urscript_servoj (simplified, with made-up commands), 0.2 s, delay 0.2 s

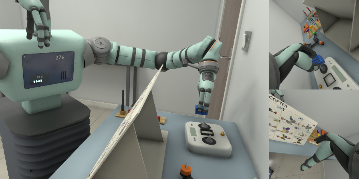R joints 148 74 -78 127 -105 112 -131, 358 -112 357, -8 0 -100, 100 0 -8, 81, tips 13 -10 103, 18 89 104, 3 90 105. L joints 63 67 -26 85 122 -93 0, 594 297 149, 0 0 -100, -59 81 0, 22, tips 12 -22 105, 19 -56 105, 6 -56 105. Torso joints 165. Base. Camera 869 -281 402, -68 66 -32, 69 72 4
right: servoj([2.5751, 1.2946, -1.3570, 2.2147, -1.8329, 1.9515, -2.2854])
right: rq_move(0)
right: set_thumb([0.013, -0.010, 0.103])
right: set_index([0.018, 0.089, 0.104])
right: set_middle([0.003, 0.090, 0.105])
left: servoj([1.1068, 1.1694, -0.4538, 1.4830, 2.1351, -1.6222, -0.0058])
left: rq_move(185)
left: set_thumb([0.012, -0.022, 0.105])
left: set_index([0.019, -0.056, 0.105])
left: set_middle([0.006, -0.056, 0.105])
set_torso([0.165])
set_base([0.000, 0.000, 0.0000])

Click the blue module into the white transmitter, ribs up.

right: servoj([2.5743, 1.2937, -1.3577, 2.2137, -1.8336, 1.9508, -2.2854])
left: servoj([1.0795, 1.1653, -0.4407, 1.4459, 2.1339, -1.6165, -0.0610])
left: rq_move(233)
left: set_thumb([0.014, -0.046, 0.096])
left: set_index([0.018, -0.044, 0.101])
left: set_middle([0.005, -0.044, 0.100])
set_base([0.000, 0.000, -0.0004])
